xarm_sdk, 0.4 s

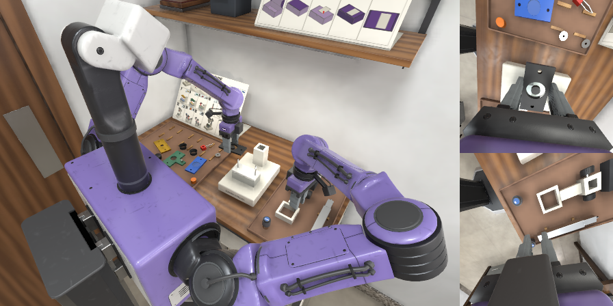R 450 -170 172, 0 0 -100, 100 0 0, 22. L 508 187 164, 0 -1 -100, 97 26 0, 51. Base. Camera -64 -403 812, 53 55 -64, 72 -69 0
right.set_servo_cartesian([450.4, -170.2, 172.0, -180.0, 0.1, 90.1])
right.set_gripper_position(202)
left.set_servo_cartesian([507.7, 186.9, 164.0, -180.0, 0.6, 105.2])
left.set_gripper_position(460)
base.move(0.0, 0.0, 0.0)

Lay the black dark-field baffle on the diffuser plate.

right.set_servo_cartesian([450.2, -170.3, 171.9, -180.0, 0.1, 90.1])
left.set_servo_cartesian([501.0, 104.4, 159.7, -180.0, -0.5, 103.0])
left.set_gripper_position(370)
base.move(-0.1, 0.0, 0.0)
